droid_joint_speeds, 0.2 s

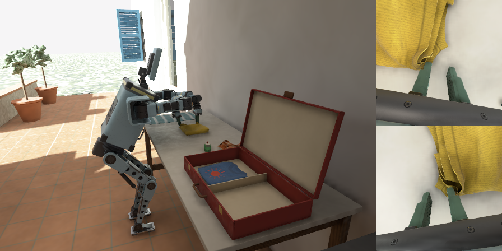R joints 121 -6 -98 92 77 -84 100, 434 118 833, 22 -1 -98, 0 -100 1, 28. L joints 116 21 -90 75 86 -87 -127, 601 115 834, 1 -1 -100, 1 100 0, 28. Torso joints 353. Base. Camera -116 -1838 1480, 29 90 -31, 95 -32 -3

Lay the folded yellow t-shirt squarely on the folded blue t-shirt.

[0.11, -0.17, 0.01, -0.19, 0.13, 0.02, -0.04, 0.74, 0.05, 0.14, 0.03, 0.09, 0.03, -0.06, -0.05, 0.75, -0.003, 0.000, 0.000, 0.00]
